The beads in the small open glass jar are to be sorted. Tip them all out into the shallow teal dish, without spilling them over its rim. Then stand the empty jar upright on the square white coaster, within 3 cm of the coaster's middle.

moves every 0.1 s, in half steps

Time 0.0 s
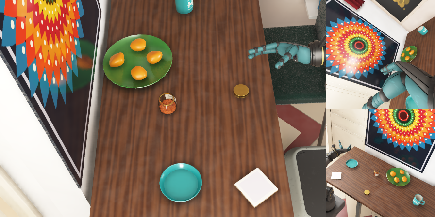C555 R545722435416485449447535577080t513490603i518589604m503590605e667708472

R498500502
R493508507499502496500
R485522515498506492500
R469548529499512484500
R452578546502518477500
R436602559508522470500
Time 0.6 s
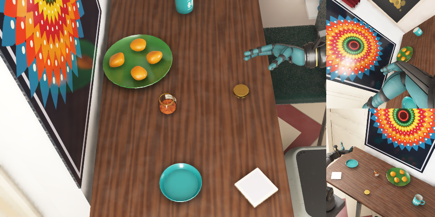C555 R541728439412491453454539580080t513490603i518589604m503590605e663706470

R428616569513524465500
R423624572517522464500
R423626574519520464500
R423626574518518466500
R423626574518518466500
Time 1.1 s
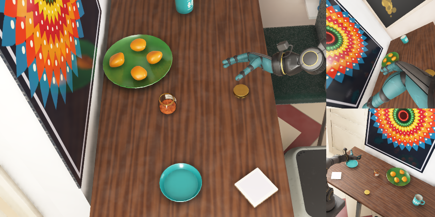C555 R525754454407518468476538589080t513490603i518589604m503590605e642701464

R423626572518516468500
R421628573519516470500
R421628573517514472500
R421628573517512474500
R420628571518510478500
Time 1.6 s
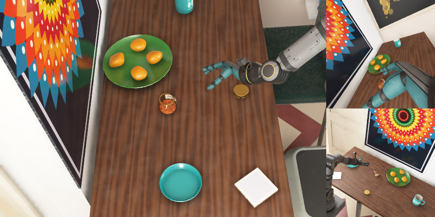C555 R509781469410540481493529595080t513490603i518589604m503590605e613707461

R420628569518508480500
R417630567521506484500
R417630565522504486500
R420624559524502489500
R426614549525500491500
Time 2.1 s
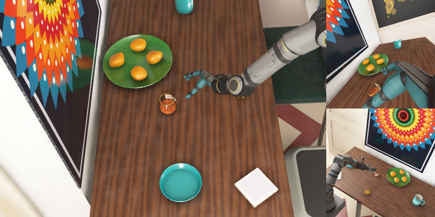C555 R492808483416553492501515599080t513490603i518589604m503590605e588726461

R440592536526498495500
R455566521524498497500
R471536510518498498500
R484514503510498500500
hold
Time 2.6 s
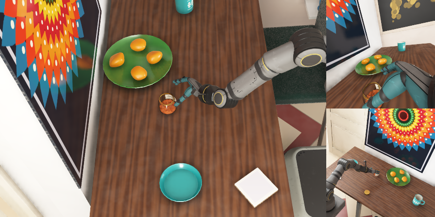C555 R483822488417556500500501600080t513490603i518589604m503590605e578742460

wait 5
R500498500
hold
hold
hold
R496510503
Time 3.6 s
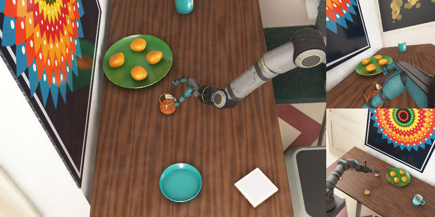C555 R483822488417556500499500600080t513490603i518589604m503590605e578743460

R491526506
R480552510
R470572514
R462582516
R460578514
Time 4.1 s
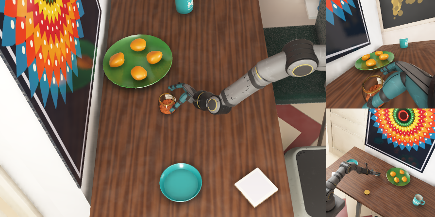C555 R477834490417556500500500600080t513490603i518589604m503590605e575754461

R463562509
R469544506498500502500
R478526504
R488514502
R494506501500500500500
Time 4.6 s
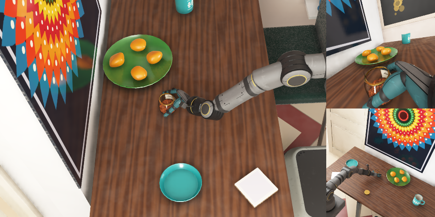C555 R472842491417556500500500600080t513490603i518589604m503590605e573768463

hold
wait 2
Ri500498501m500497500
Ri500495501m500495500
Rm500495500
Ri500495500m500495500
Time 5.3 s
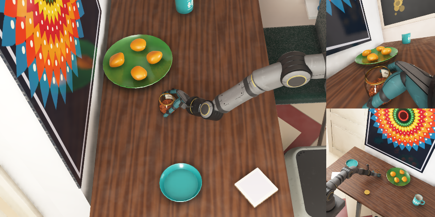C555 R472842491417556500500500600080t513489603i518585605m503586605e574769463

Ri500495500m500495500
Ri500495500m500495500
Ri500495500m500495500
Ri500495500m500495500
Ri500495500m500495500
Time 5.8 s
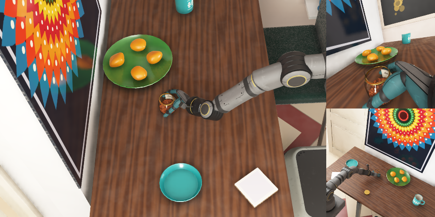C555 R472842491417556500500500600075t513489603i518576605m504578605e574769463

Ri500495500m500495500
Ri500495500m500495500
Ri500495500m500495500
Ri501500500m500495500
Rt500505502i500498500m500499500
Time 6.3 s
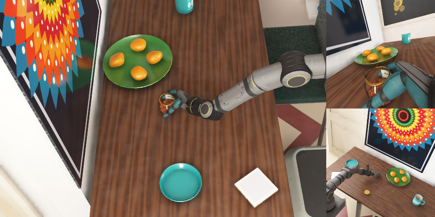C555 R472842491417556500500500600070t513489603i518571605m504572605e574769463

Rt500514504i500494500m500498500
Rt500521504i499488499m500495499
R500496502i499487499m500493499
R500488500i499486499m500492499
R501474496502498500500t500511501i500485498m500491498
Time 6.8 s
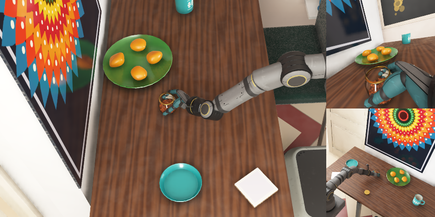C555 R472841491417556500500500600061t513498606i518571605m503573606e573768463

R501456484507492495500
R504446469516482489500
R505442452527470480500
R506446438536460477500
R507450421542454473500
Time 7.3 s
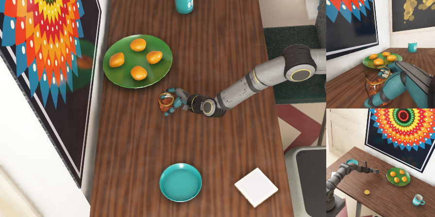C555 R473832484422563496485488598059t513498605i518569605m503571605e574757460

R506458409544454473500
R508464398546454475500t500518502i499485498m500491499
R509472392548454476500
R510478388549454478500
R510484386549454478500
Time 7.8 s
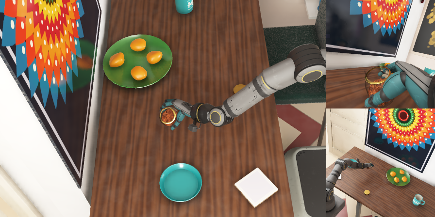C555 R475826463437577496451463579059t513499605i518570605m503571606e578748451

R510490386551456480500
R509498390551456482500
R510504396554456483500
R510510404554456485500
R508514415555458487500
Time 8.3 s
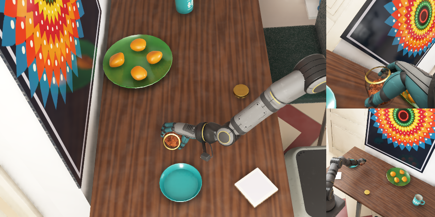C555 R477825443446584507427449546059t513499605i518570605m503571606e581748441

R506518427555460487500
R506522446551464490500
R505522462546468493500
R502518481536476495500
R502514489524482497500
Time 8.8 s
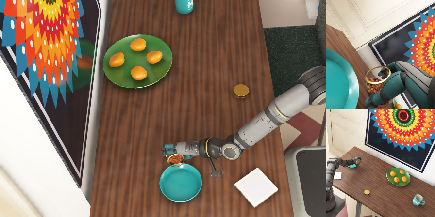C555 R479830430448581525416445502059t513499605i518570605m503571606e582753435

hold
R500502500506496499500
hold
R500498502
hold
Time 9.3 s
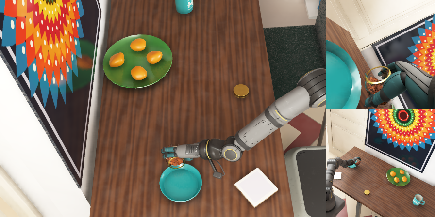C555 R479831430447580528416446496059t513499605i518570605m503571606e582754434

hold
hold
hold
hold
hold
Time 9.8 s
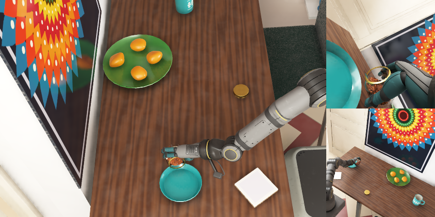C555 R479831430447580528416446496059t513499605i518570605m503571606e582754434

R498496500506496501500
R496494499514490499500
R491492494530482498500
R489494488546474497500
R489498484556468497500
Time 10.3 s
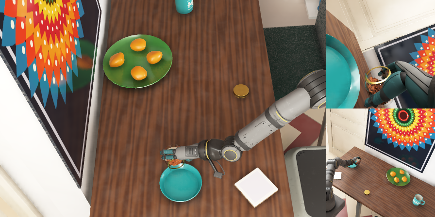C555 R478830429446577533416448485059t513499605i518570605m503571606e583755433

R488504482561468498500
R490508480559470501500
R492510479555474501500
R496506480549478502500
R498502482543482502500
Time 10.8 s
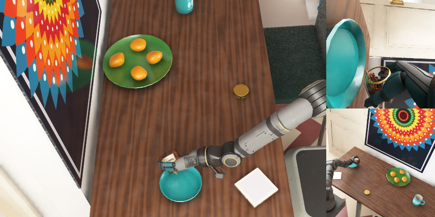C555 R475831425436558551424464446059t513499605i518570605m503571606e584761429

R500498482539484502500
R500496482537486503500
R501492484538486505500
R503492483538488505500
R505492483538488505500
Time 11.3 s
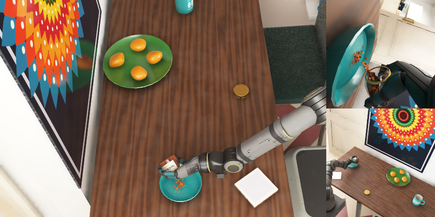C555 R475830421429541558431480430059t513499605i518570605m503571606e586764426

R505494483538490505500
R507494482538490505500
R507496484540492504500
R509496482540492506500
R507496484540492506500e517524480
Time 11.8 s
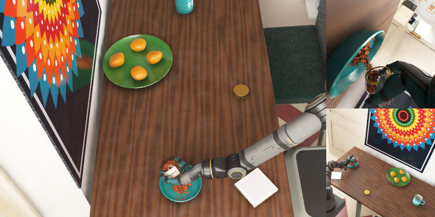C555 R476829418425524561436496423059t513499605i518570605m503571606e588767423

R509498484538492507500e515522483
R509496486538494507500
R510498488538496509500
R510498490538496509500
R510500490538498509500
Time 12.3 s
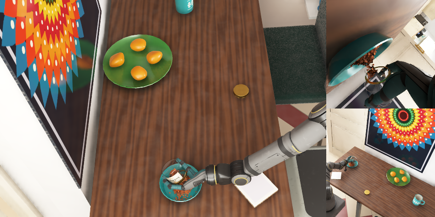C555 R478828414421500561440516422059t513499605i518570605m503571606e590772420

R510498490534498509500
R507500495528498509500
R505498497520498506500
hold
R502498502504500501500
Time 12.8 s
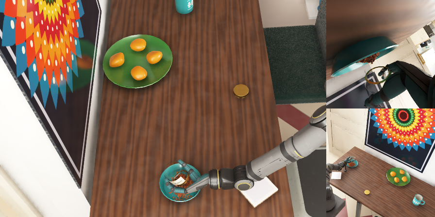C555 R479827413420484559440528425059t513499605i518570605m503571606e592776420

hold
hold
hold
hold
hold
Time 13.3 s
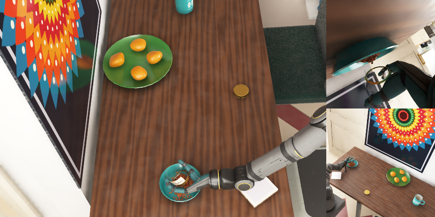C555 R479827413421484559439528426059t513499605i518570605m503571606e592776420

hold
hold
R500494502493500497500
R500490502485498495500
R504480501465498489500
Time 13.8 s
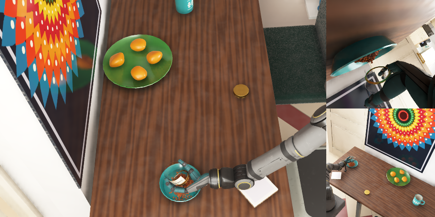C555 R479827413420486559440527425059t513499605i518570605m503571606e592774419

R509472502448498486500
R516464501429500481500
R525462501417504480500
R533462500408508479500
R540466498404512480500
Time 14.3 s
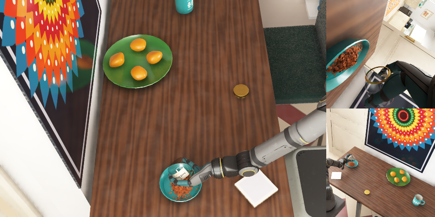C555 R483822413421524556441496419059t513499605i518570605m503571606e593757418

R549470499405518482500
R556474497407522482500
R563480498407526484500
R567484497409530485500
R573490498410534487500
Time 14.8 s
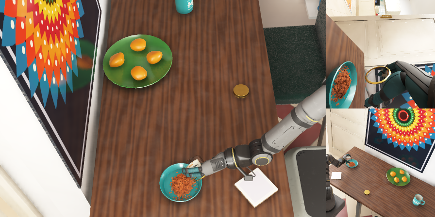C555 R495818411434566536428457446059t513499605i518570605m503571606e595739425

R577494497412538487500
R581500498412540489500
R581504498413544493500
R583510498413546495500
R586514499416550496500
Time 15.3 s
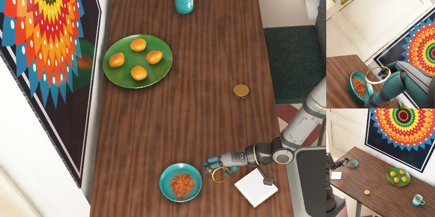C555 R514820409446584501416446506059t513499605i518570605m503571606e598729430

R586520499416550498500
R583524498418552500500
R579530499419554504500
R577532497422556505500
R573538498422558507500
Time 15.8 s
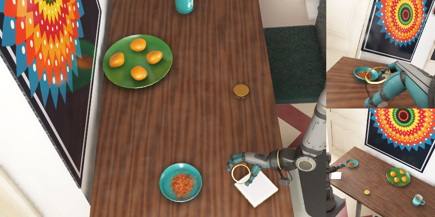C555 R529824407441578476427463558059t513499605i518570605m503571606e599728430

R569542497422556509500
R562548496427556512500
R556552497435552513500
R544554497455536509500
R530552498
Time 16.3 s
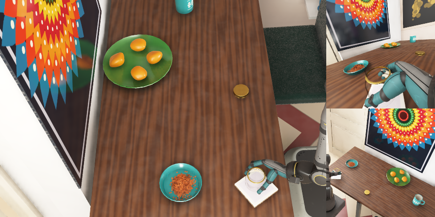C555 R542834406425557467459498591059t513499605i518570605m503571606e596736425

R516538499
R508524500
R502510502
R501504504500500500500
hold
R498500502
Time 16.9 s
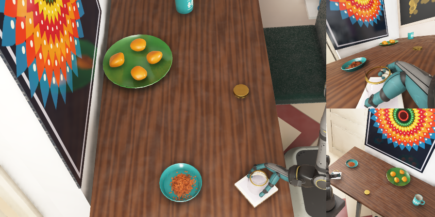C555 R543839406424556467460499592059t513499605i518570605m503571606e595741423

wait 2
Rt500508501i500492499m500495499
R500498502t501500500i500499500m500499500
R501498504t500499500i500501500m500501500
R503496504t500499500i500501500m500502500
Rt500499500i500502500m500502500
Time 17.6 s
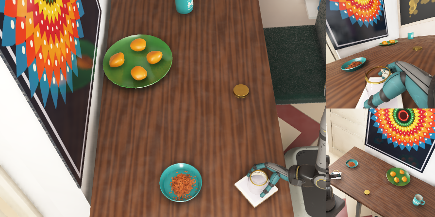C555 R543839406424556467460500592064t513496605i518572605m503574606e595741423

R502496502t500499500i500502500m500502500
R502496502t500496499i500513500m500512500
R503494504t500494499i500516499m500515500
R503494504t500494498i500510499
R505490505t500497499i500505499
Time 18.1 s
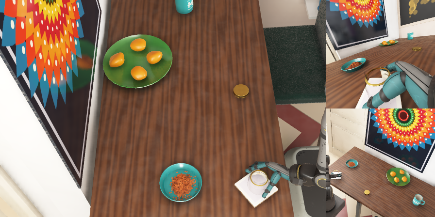C555 R544838406424556467460500592080t513490603i518588605m503589606e595740423

R512482508i500501500
R520468510
R529446515
R536426517
R538408519
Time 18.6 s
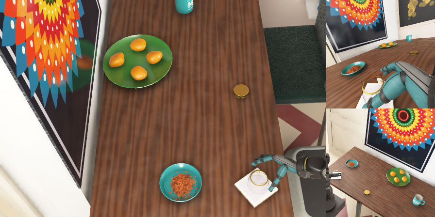C555 R549830408424556467460500591080t513490603i518589604m503590606e598732426

R536402517
R529410515
R521428512
R512454508
hold
